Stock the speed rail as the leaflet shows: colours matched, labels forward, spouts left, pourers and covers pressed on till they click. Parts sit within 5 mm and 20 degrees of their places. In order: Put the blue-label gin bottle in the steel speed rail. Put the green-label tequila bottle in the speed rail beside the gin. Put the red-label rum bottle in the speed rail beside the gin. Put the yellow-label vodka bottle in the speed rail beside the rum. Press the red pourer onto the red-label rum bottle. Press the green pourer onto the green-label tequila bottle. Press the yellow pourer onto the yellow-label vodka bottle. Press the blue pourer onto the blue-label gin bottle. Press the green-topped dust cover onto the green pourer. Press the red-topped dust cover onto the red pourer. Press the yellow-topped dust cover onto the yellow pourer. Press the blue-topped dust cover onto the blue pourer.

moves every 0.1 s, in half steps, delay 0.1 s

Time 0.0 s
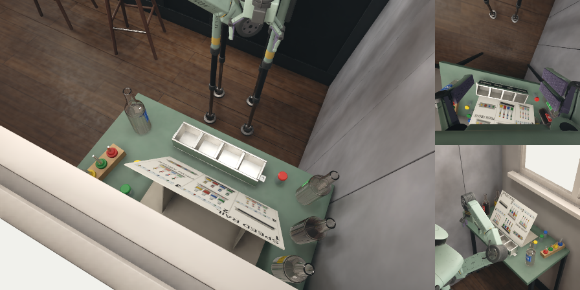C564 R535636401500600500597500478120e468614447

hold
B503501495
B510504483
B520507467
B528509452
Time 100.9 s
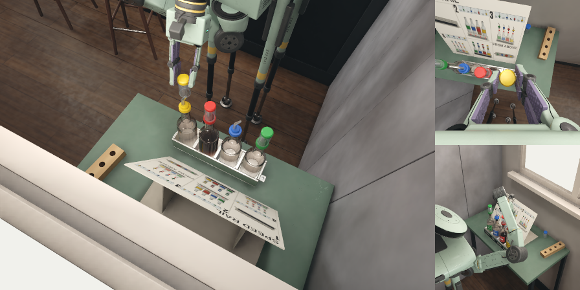C564 R487624354488591459404500529030e444618434

R500512500
R497526501
R495536502
R495542502
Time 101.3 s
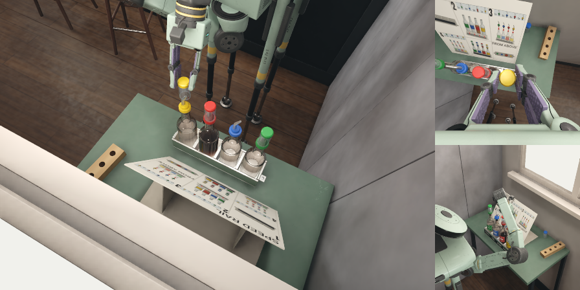C564 R487629354487591459404500529030e443621435

R495546502
R495546502e483530504
R497534501
R500522500
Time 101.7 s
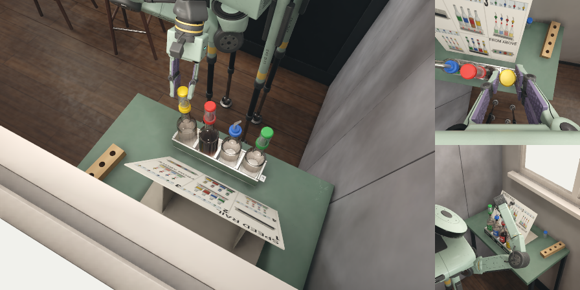C564 R486637354488591459404500529030e440625437

R500516500
R500516500
R500516500
R498522499
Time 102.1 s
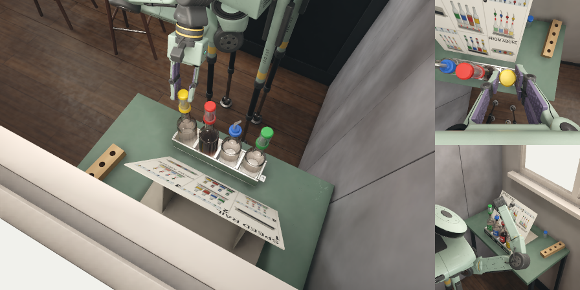C564 R486640354487590459404500529030e439627437

R498522499
R499522497
R499522497
hold
R499520497
R499512497
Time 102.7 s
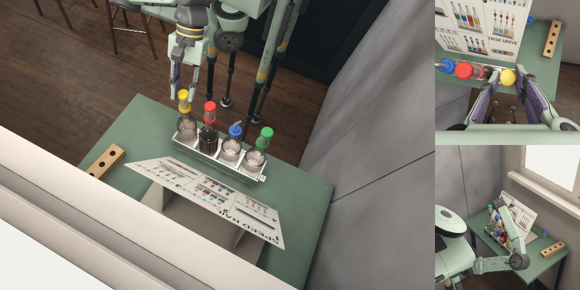C564 R486640355487590458404500529030e439628437

R499504497504498500512
R499502497
hold
hold
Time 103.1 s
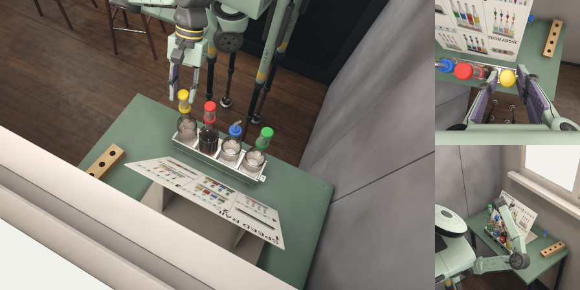C564 R486640354488591460404500529040e439627437

R501496503
R502480505
R501466509
R488464497498500499500
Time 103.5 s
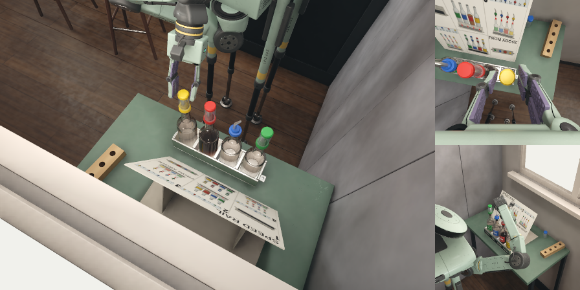C564 R486637355488591460404500529042e439626437

R469472480497498501503
R446484459497496501500
R427494442495494502500
R414502431493494501500e490530478
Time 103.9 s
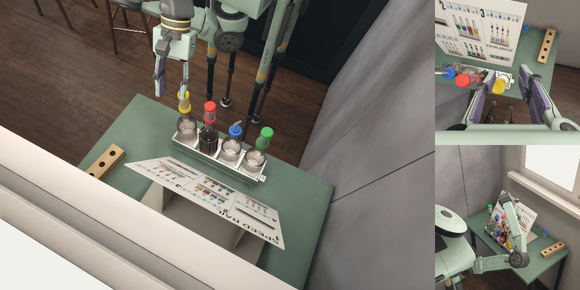C564 R478632349488590458404500527045e440626436

R407510423493494501500e489534476
R409528424492492503500e486542477
R410544425489492504500e485548480
R422564434490492502500
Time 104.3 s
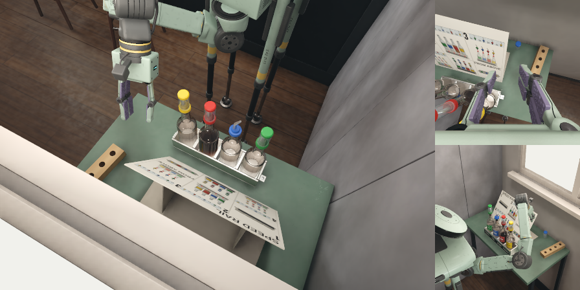C564 R458636333490588453402500521045e437633431

R429580441492492503500
R431590447495492502500
R433592447495494502500
R447590447495496502500
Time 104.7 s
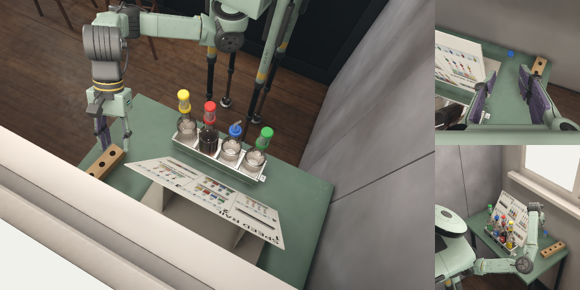C564 R442653320493586449401500515045e434645428

R461592440495496502500
R483592434493496501500
R501590431491498501500
R510578441493500501500
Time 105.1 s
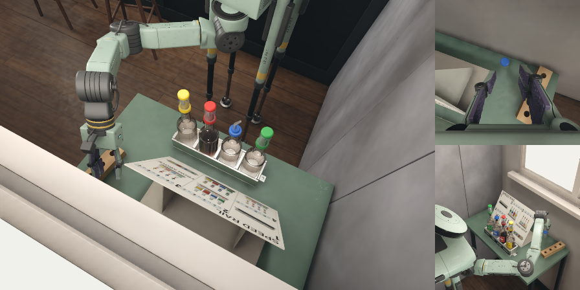C564 R435673306494584446401500512045e433657423

R511564455495500502500
R507540475
R503518488
R502506496
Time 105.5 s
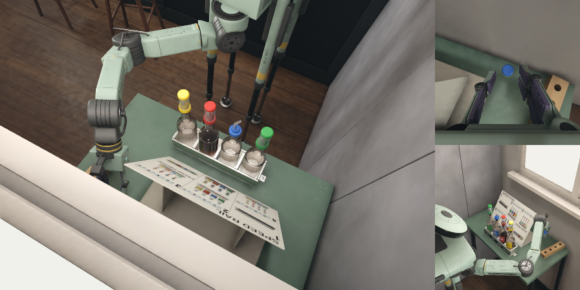C564 R436685298493582443401500512045e434664418

R501502498
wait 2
R500500500
hold
R501504498
R499518491
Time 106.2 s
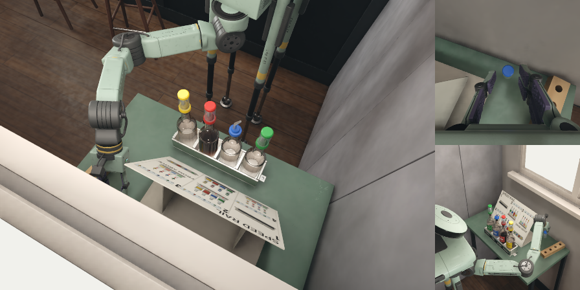C564 R436686298493582443401500512045e434665418

R498534484
R496546479e506532487
R497550477e506532485
R498542480
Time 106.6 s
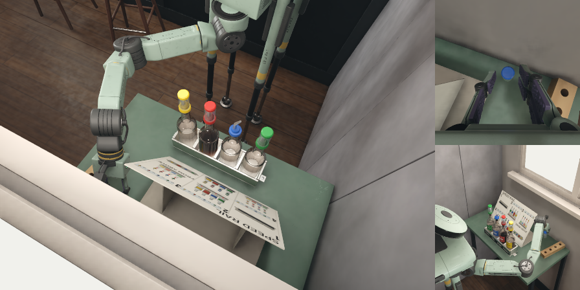C564 R436692295493582443401500512045e435668416

R499528487500500500460
R501514494500500500460
R499508497500500500460
R498502499500500500461
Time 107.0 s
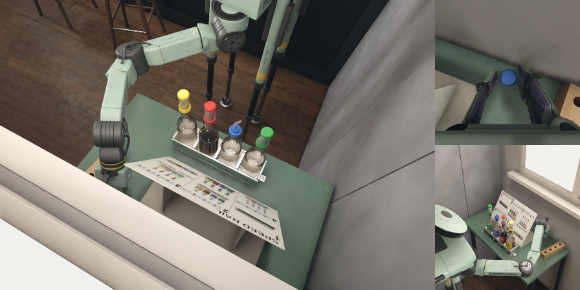C564 R436699291493582443401500512039e436672413

R500500500
hold
hold
hold
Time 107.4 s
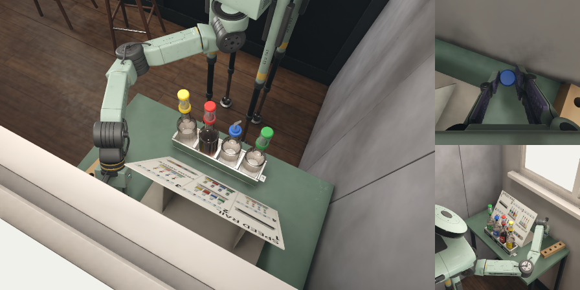C564 R435699291493582443401500512031e436672413

hold
R500478500
R500450504
R500424526500494500500
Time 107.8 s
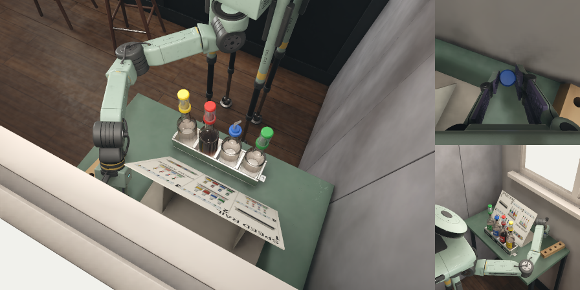C564 R435698291493582443401500512030e436671413

R501410548500490500500
R505400565498488499500
R510398574500486500500
R518398575
